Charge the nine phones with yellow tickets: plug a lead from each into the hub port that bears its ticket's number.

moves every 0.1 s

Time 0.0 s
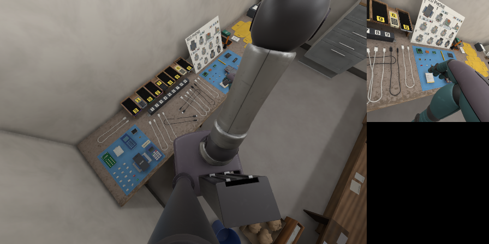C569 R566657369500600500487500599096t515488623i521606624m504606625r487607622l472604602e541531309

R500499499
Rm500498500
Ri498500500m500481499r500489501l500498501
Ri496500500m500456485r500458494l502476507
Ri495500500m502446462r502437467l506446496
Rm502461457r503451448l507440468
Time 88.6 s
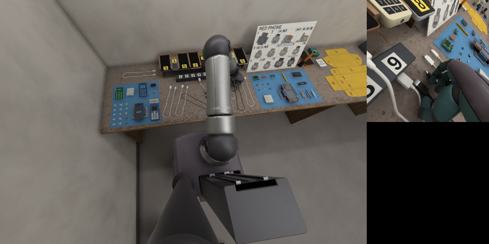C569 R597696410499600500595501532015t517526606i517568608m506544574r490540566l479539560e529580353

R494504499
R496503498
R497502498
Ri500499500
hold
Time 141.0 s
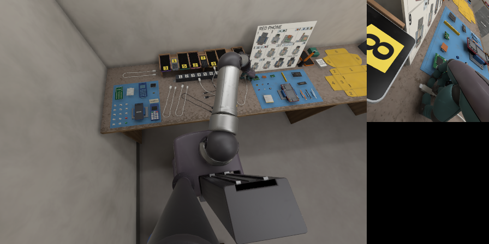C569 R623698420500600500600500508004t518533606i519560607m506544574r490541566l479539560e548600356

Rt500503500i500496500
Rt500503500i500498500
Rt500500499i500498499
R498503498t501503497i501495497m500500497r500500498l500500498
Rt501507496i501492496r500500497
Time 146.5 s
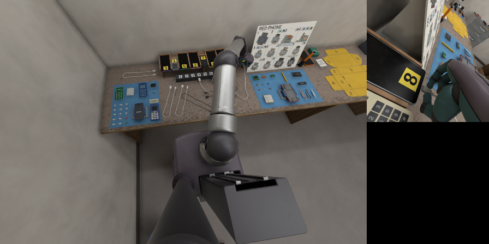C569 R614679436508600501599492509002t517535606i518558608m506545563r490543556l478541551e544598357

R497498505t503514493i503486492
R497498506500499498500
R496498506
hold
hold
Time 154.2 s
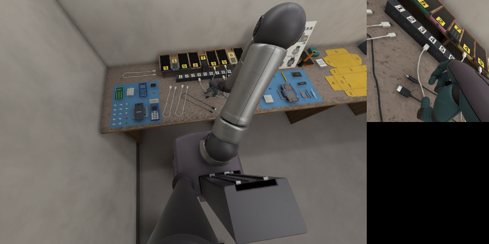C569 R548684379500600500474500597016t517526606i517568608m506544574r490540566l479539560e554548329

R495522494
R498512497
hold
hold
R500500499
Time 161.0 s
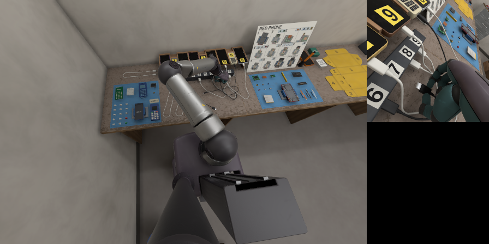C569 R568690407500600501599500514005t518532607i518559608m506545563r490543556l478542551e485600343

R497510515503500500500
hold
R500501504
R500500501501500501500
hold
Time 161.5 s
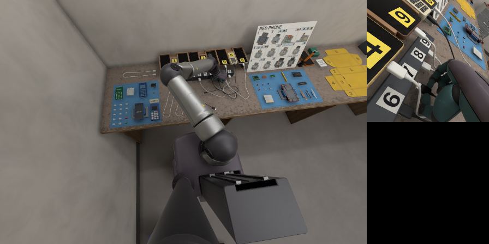C569 R567693411500600503599500513005t518532607i518559608m506545563r490543556l478542551e486603344

hold
R501499502499502497500
R500498505499504494500
R500498506499503494500
R500499505
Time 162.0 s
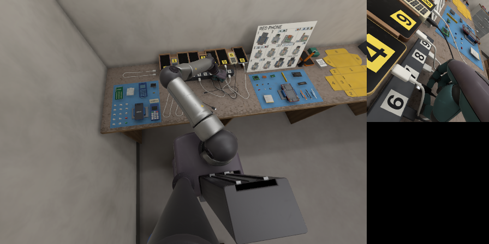C569 R567692413504600503599496511005t518532607i518559608m506545563r490543556l478542551e485607344

R500499504
Rt501512493i503485492
R500500502500500499500
R500500503
R499500504500500498500
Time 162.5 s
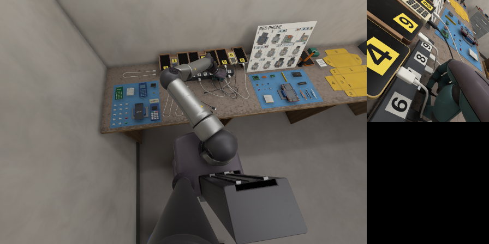C569 R567692414506600502599494510005t517532607i518559609m506545563r490543556l478542551e485609344

R498500506500500498500
R497500508500501498500
R497500508501501498500
R497501508
R497501505
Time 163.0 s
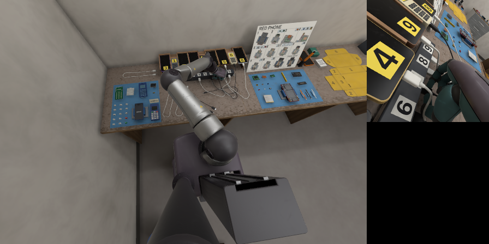C569 R567692416508600503599491510004t515533606i518559610m506545563r490543556l478542551e485611344

hold
hold
R499500500
R501499496
R502499491
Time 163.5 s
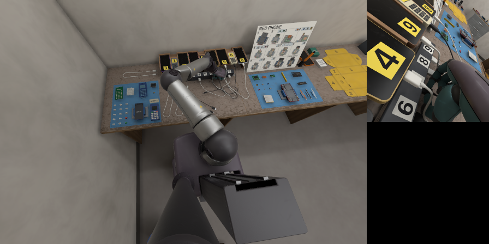C569 R567692417509600503599491510004t515533606i518559610m506545563r490543556l478542551e485611344

R503499487
R502500488t502512493i503484490
R502500490
hold
hold
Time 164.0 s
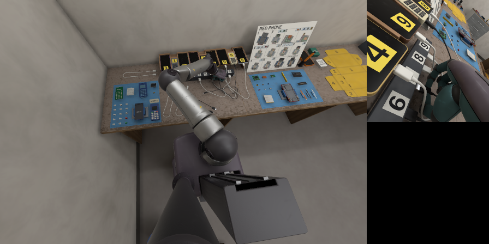C569 R567692413509600503599491510004t517533607i521558610m506545563r490543556l478542551e483609343

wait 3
R502499500
hold
hold
R502500499
hold
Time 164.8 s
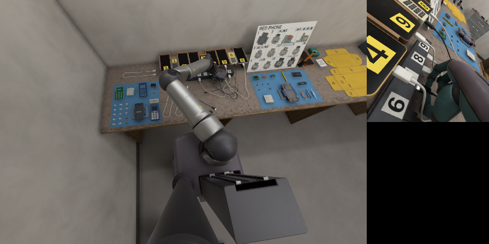C569 R568692413509600503599491510004t517533607i521558610m506545563r490543556l478542551e483610343

hold
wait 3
R500499499501502500500
R499499499501504501500
R498498499501506501500
R498498500501506501500
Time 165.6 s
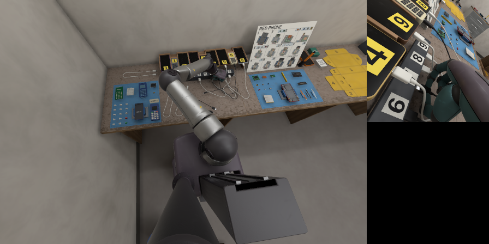C569 R568692413508600503599491506004t517533607i521558610m506545563r490543556l478542551e483610343

R499499501
R500500502
R500500502
R500499502
R500499502
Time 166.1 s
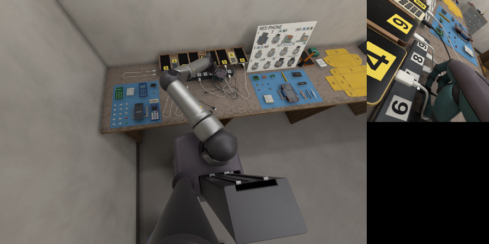C569 R567692414508600504600492503004t517533607i521558610m506545563r490543556l478542551e484611343

R500499502501500499500
R500500504501500498500
R499500506501500497500
R498500508
R497500509500500498500
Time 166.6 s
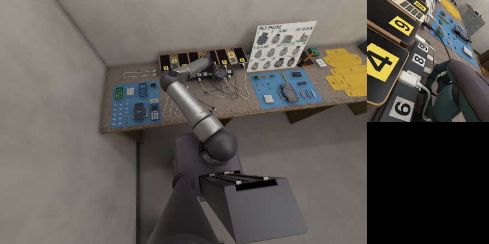C569 R567692415511599504599489502004t515533606i521558610m506545563r490543556l478542551e484613343

hold
R498500507
hold
hold
hold
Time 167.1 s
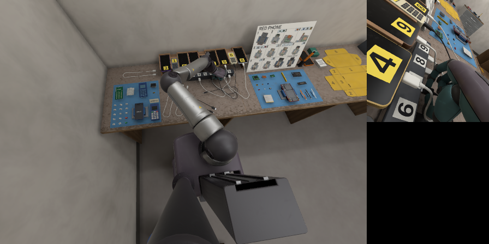C568 R567692416512599504599488502003t513534606i521558609m506545563r490543556l478542551e484614344

R497499507500499502500t506518489i502479486l500500501
R495499508500499504500t507523485i503475481
R495499509
R495499510
Rt508523484l501500500
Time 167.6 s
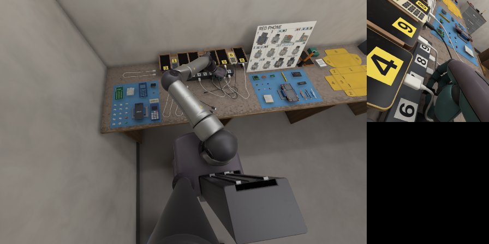C568 R566692417509600504600491501002t512534606i519558609m506545563r490543556l478542551e485612345

hold
hold
R496499508
R499499503500499500500e498503498
R502499497500500500500
R503500490
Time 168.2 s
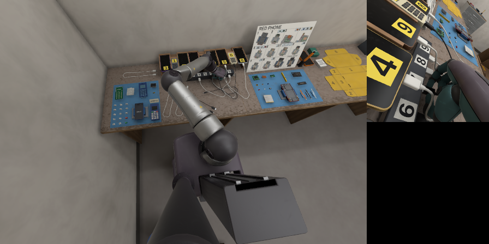C568 R567692417509600504600491501002t512535606i519558609m506545563r490543556l478542551e485613344

R504500485
R503500485
hold
hold
hold
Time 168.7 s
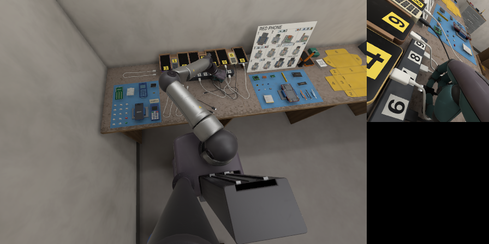C569 R567692412509600504600491501002t514534606i519558609m506545563r490543556l478542551e483611343

hold
R501500500502500503500
R501500502504500505500
R502500503506501507500
R501501504506501508500
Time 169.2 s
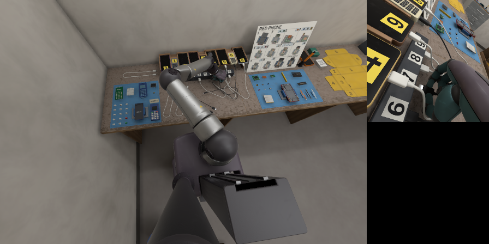C569 R567692413503600508600497500002t514534606i519558609m506545563r490543556l478542551e484609343

R501501503506501509500
R501502503506500508500
R501501503504500506500
R500500504
R500499503
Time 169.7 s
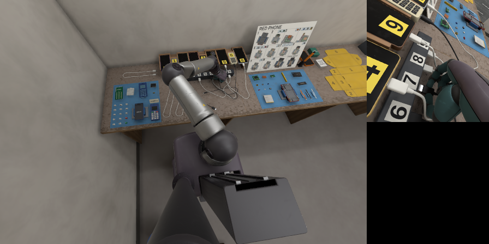C569 R567693415495599514600505500002t514534606i519558609m506545563r490543556l478542551e487604345

R500499503
R500499502501500500500
R500499502501500499500
R500499503501500498500
R499500505
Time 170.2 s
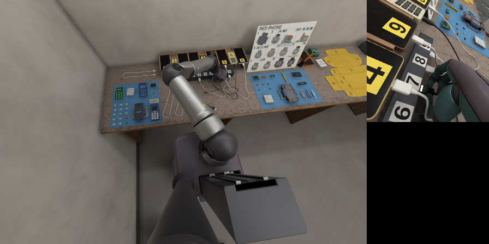C569 R567693416496599514600504500002t514534606i519558609m506545563r490543556l478542551e487604345

R498499507500500498500
R498500508500500498500
R499499507
hold
R499499504
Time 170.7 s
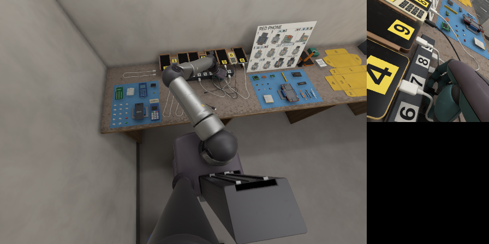C569 R566693418498599514600502500002t513535606i519558609m506545563r490543556l478542551e487607346

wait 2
R501499501t508521486i505477484r500500501
R502499500t506512494i502488492m500499504r500499502l501499503
Rt505499499i500502498m500501507r500499505l501497505
R501499499t505494500i499507499m500499510r500498505l500499504
Rt505494501i499507500l500499503
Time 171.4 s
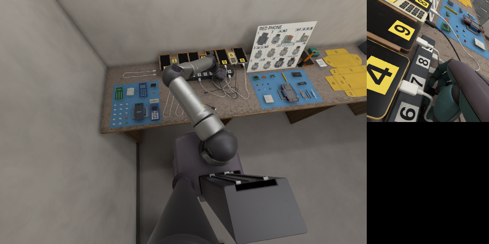C569 R566693418498599515600502500005t515533606i518561608m506544570r490542561l479539555e487607345

R501499498499500500500t504494501i499505500r500500502
R501501493496497499500t504495501i500502500r500500502l500500502
R502502488492493498500r500500502l500500502
R502502483489490498500r500500502
R503502481488489498500t499498500r500500502l501500501
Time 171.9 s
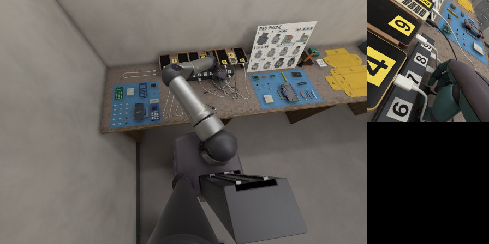C569 R567693415499600508600501506012t521527607i518565607m506543574r490541564l478539558e487605345

R502501484491492498500t498499500l501500501
R502501490t497500500r500499501
Rr500499501
Rt498504500i500495500
Rt499505500
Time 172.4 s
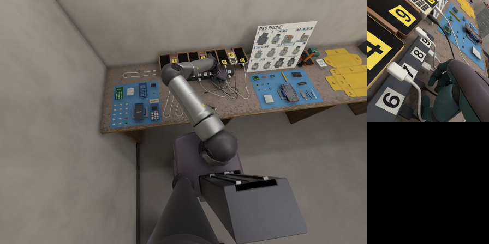C569 R567693411500600500599500513010t518529607i518563608m506543574r490540566l479539559e487604345

Ri500495500
Rt500503500i501495500
Rt500502500i501495500
Rt500502500i501495500
Rt500503500i500495500
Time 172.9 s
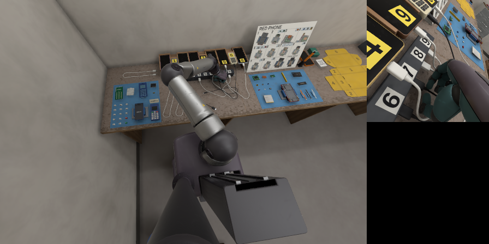C569 R567693411500600500599500513001t517533607i519556608m506543574r490540566l479539559e486604345

Rt500504500i500495500
Ri500495500
Rt500504500i501495499
R500499500i501495498
R500499502t500505499
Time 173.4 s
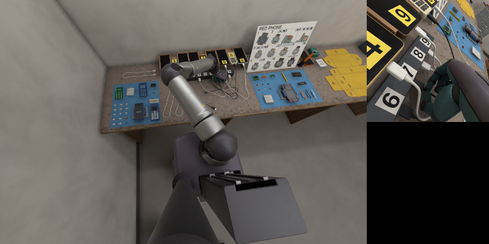C569 R567693411500600500599500513000t518537607i519551609m506543574r490540566l479539559e486604345

R499498505t500506499
R498497507t500503498
R497496509t501508495i501492495m500500498r500500498l500500498
R497496510t502512492i502488491m500500497r500500497
R497497510t503513492i501488491m500500497r500500497l501500497
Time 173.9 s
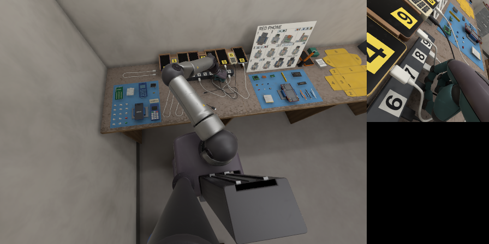C569 R567693413500600500599500512000t516541606i521549607m506543572r490540564l479539558e487604346

R496497510t503512493i500489492m500500497r500500497
R497498508m500500497r500500497l501501498
Rt505512493m500500497r500500497l500500498
Ri503488491m500500497r500500497l500500498
Rm500500497l500500498
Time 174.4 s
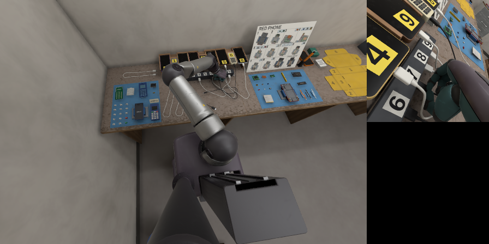C568 R567693414500600500599500512000t514541606i519549608m506544567r490540559l479540554e487605346

Rm500500497r500501497l500501498
Rm500500497l500501498
Rm500501498
R499499504t505511493i502490492
R501499499500500500500t505502497i501500496m500500504r500499502l501499503
R501499497t504492501i499511500m500499505r500499506l500499504e498501499
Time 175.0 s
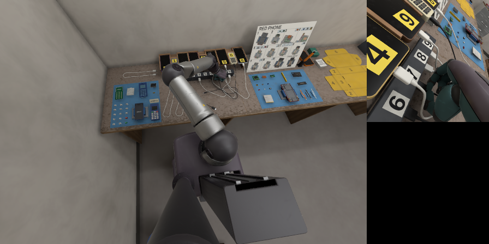C569 R567693414500600500599500512000t514541606i520550607m506544565r491540558l479540552e487605346

Rt504488501i498515501m500499509l500499507e498502499
Rt502487502i498515501m500500507r500500504
R502498498t500494501i497512501
R501496498t500499500i499505500r500500502
R500491497i500499500
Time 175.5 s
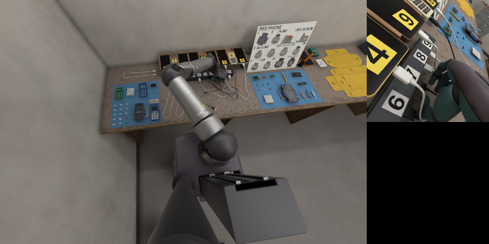C569 R567693413500600500599500512013t518528607i517568608m506544574r491540564l479539559e487605345

R500483495500497500500r499500502
R500474492500493500500i500497500r499501501
R500471486500485500500
R499475479500475501500
R497483474500467501500
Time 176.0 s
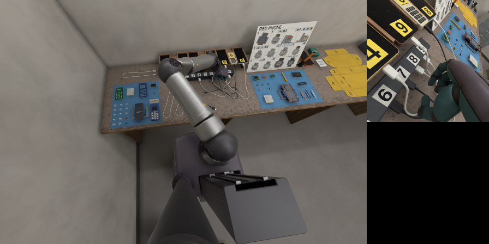C569 R567684409500600500597500526011t518529607i517565608m506544574r490540566l479539559e485593342

R495490472500463500500
R493495474500461500500
R489499478500461499500
R486499483500460499500
R483499486501460499500
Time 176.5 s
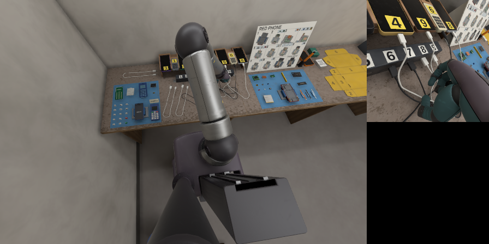C569 R563682399500600499571501571011t518529607i517565608m506544574r490540566l479539559e509561339

R482499488501459500500
R482499489501459501500
R482500489501459501500
R483500488501460501500
R483502487501460501500
